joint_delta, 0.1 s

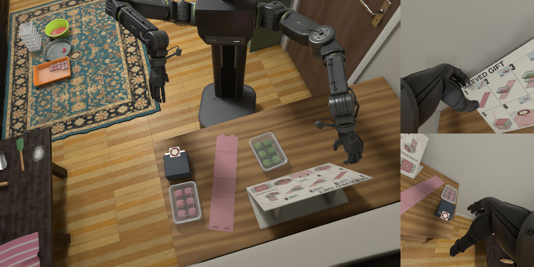R joints 144 51 -123 113 92 -67 58, 509 -203 1179, 0 0 -100, 100 0 0, 81, tips 13 -10 103, 18 89 104, 3 90 105, -11 90 102, -24 88 86. L joints 115 40 -122 43 88 -59 40, 699 478 1137, 9 5 -99, -82 -57 -10, 44, tips 13 -11 105, 18 -67 105, 3 -68 105, -10 -68 102, -23 -70 92. Torso joints 723. Base. Camera 1078 112 2049, -41 -15 -90, -15 98 -9

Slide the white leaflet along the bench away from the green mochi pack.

R502503500502500499499500 L504502498507497499504499t500500499i500500500m500500500r500500500l499501500 B524540444
